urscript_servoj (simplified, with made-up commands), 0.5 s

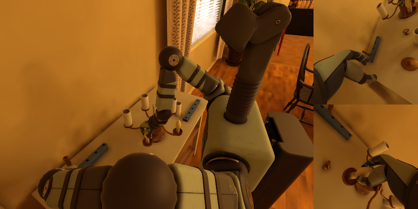R joints 135 -10 29 133 45 17 58, 417 -149 961, 0 -3 -100, 89 -45 1, 24, tips 13 20 104, 20 57 105, 6 58 105, -8 35 47. L joints 150 28 2 104 -7 -26 -58, 524 242 1090, -1 1 -100, -71 71 1, 42, tips 13 -12 104, 20 -66 106, 5 -67 106, -8 -34 55. Torso joints 793. Base. Camera 177 440 1642, 23 -77 -60, -96 -27 -2
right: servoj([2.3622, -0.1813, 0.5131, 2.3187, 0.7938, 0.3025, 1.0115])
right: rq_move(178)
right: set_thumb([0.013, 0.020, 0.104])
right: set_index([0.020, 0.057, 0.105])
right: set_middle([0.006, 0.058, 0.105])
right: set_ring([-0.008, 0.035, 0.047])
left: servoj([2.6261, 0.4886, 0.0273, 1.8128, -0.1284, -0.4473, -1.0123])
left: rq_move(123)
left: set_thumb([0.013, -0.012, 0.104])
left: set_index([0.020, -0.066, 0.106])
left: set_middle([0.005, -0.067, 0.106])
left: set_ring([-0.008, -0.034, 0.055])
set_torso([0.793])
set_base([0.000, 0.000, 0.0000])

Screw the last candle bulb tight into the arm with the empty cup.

right: servoj([2.2696, -0.2053, 0.6317, 2.0865, 1.0308, -0.1825, 1.4323])
right: rq_move(224)
right: set_thumb([0.015, 0.040, 0.098])
right: set_index([0.018, 0.047, 0.102])
right: set_middle([0.005, 0.047, 0.102])
left: servoj([2.6280, 0.4893, 0.0266, 1.8133, -0.1283, -0.4486, -1.0123])
left: rq_move(122)
left: set_ring([-0.008, -0.034, 0.056])
set_base([0.000, 0.000, 0.0004])
